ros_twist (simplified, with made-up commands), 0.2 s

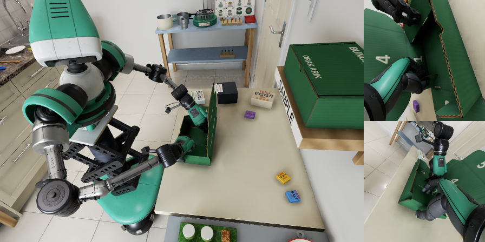R 506 -116 76, 13 21 -97, 10 97 22, 58, tips 15 12 125, 24 85 125, 6 86 126, -10 40 66, -21 39 59. L 570 78 48, 43 33 -84, -47 88 11, 0, tips 15 -38 123, 23 -52 125, 6 -49 125, -10 -43 56, -22 -42 51. Base. Camera 681 -636 784, -23 69 -69, 97 20 -11

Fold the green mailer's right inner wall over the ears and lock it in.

right_twist: {linear: {x: 0.013, y: 0.014, z: 0.003}, angular: {x: -0.04, y: 0.00, z: 0.16}}
right_gripper: {position: 0.057}
right_thumb: {thumb_x: 0.000, thumb_y: -0.008, thumb_z: 0.000}
right_index: {index_x: -0.001, index_y: 0.014, index_z: 0.000}
right_middle: {middle_x: 0.001, middle_y: 0.003, middle_z: 0.000}
right_ring: {ring_x: 0.000, ring_y: 0.000, ring_z: 0.000}
right_little: {little_x: 0.000, little_y: 0.000, little_z: 0.000}
left_twist: {linear: {x: 0.002, y: 0.001, z: 0.001}, angular: {x: 0.00, y: 0.00, z: 0.00}}
left_gripper: {position: 0.000}
left_thumb: {thumb_x: 0.000, thumb_y: 0.000, thumb_z: 0.000}
left_index: {index_x: 0.000, index_y: 0.000, index_z: 0.000}
left_middle: {middle_x: 0.000, middle_y: 0.000, middle_z: 0.000}
left_ring: {ring_x: 0.000, ring_y: 0.000, ring_z: 0.000}
left_little: {little_x: 0.000, little_y: 0.000, little_z: 0.000}
cmd_vel: {linear: {x: 0.000, y: 0.000}, angular: {z: 0.00}}
